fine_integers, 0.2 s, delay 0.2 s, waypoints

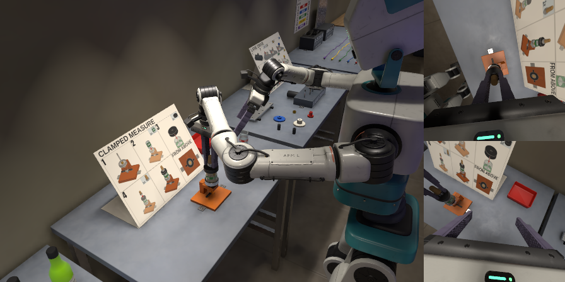R 539 -90 213, 45 14 -88, 30 -95 0, 128. L 547 130 166, 0 0 -100, 98 -20 0, 24. Base. Camera 63 990 871, 41 -74 -53, -88 -47 -3
53884,-8952,21273,-29413,-4456,-7374,12800,54712,13031,16605,-24347,-19843,37,2425,0,0,0

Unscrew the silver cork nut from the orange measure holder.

53823,-9024,21247,-29410,-4456,-7380,12800,54692,13035,16792,-17886,-25840,36,3749,-68,1,2
